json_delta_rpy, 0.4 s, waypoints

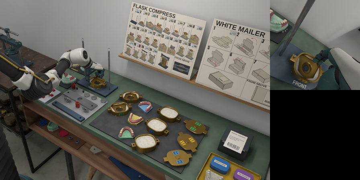R 462 -533 71, -1 0 -100, 80 -60 -1, 74, tips 15 2 125, 23 90 126, 6 92 125, -10 40 66, -21 39 59. Base. Camera -786 -794 934, 80 2 -59, 5 -100 5

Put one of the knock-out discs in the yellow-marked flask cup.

{"arm": {"position": {"x": -60.1, "y": 23.4, "z": 10.6}, "rotation": {"roll": 0.0, "pitch": -0.2, "yaw": -28.9}, "grip": 0.47, "thumb": {"thumb_x": 0.0, "thumb_y": 13.2, "thumb_z": -0.3}, "index": {"index_x": 0.0, "index_y": -15.7, "index_z": 0.0}, "middle": {"middle_x": 0.0, "middle_y": -18.1, "middle_z": 0.1}, "ring": {"ring_x": 0.0, "ring_y": 0.0, "ring_z": 0.3}, "little": {"little_x": 0.5, "little_y": 0.1, "little_z": 0.3}}, "base": {"forward": 0.0, "left": 0.1, "turn_left": 0.0}}
